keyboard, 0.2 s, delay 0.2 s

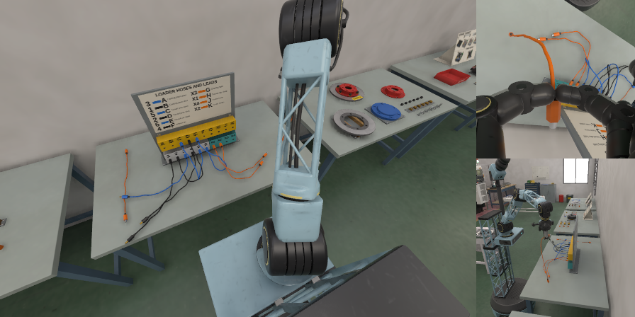R 268 410 808, -22 94 -25, -64 -33 -69, 0, tips 0 -13 158, 30 95 176, 0 9 161, -30 94 177. Base. Camera 914, 0 78 62, 100 0 0

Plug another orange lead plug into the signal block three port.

> d15 f4 w21 q1
